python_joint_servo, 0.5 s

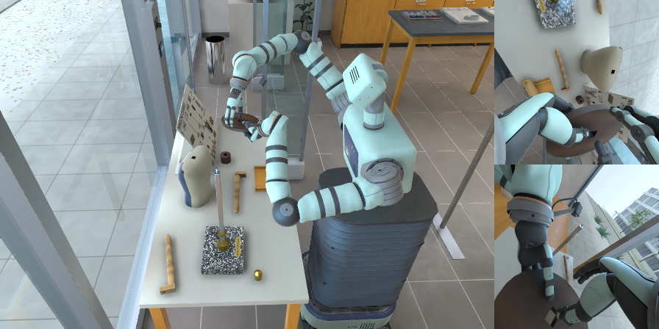R joints 142 65 -116 92 -53 59 142, 530 -112 416, 0 0 -100, 51 86 0, 54, tips 13 6 104, 18 72 105, 4 72 105. L joints 81 26 -38 110 86 -94 -123, 496 -114 387, 52 -86 0, 1 0 100, 7, tips 13 -29 104, 19 -48 106, 3 -49 105. Torso joints 206. Base. Camera 522 1017 1142, -2 -77 -64, -100 4 -1
right.servo_j([2.474, 1.137, -2.017, 1.605, -0.920, 1.024, 2.478])
right.gripper.move(0.054)
right.move_thumb(0.013, 0.006, 0.104)
right.move_index(0.018, 0.072, 0.105)
right.move_middle(0.004, 0.072, 0.105)
left.servo_j([1.418, 0.449, -0.658, 1.927, 1.504, -1.639, -2.151])
left.gripper.move(0.007)
left.move_thumb(0.013, -0.029, 0.104)
left.move_index(0.019, -0.048, 0.106)
left.move_middle(0.003, -0.049, 0.105)
torso.move(0.206)
base.move(0.000, 0.000, 0.000)

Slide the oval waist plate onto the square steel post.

right.servo_j([2.485, 1.133, -2.012, 1.584, -0.919, 1.053, 2.466])
right.gripper.move(0.053)
right.move_index(0.017, 0.072, 0.105)
left.servo_j([1.423, 0.461, -0.663, 1.950, 1.522, -1.654, -2.101])
left.gripper.move(0.000)
left.move_thumb(0.015, -0.045, 0.098)
left.move_index(0.017, -0.036, 0.102)
left.move_middle(0.003, -0.044, 0.102)
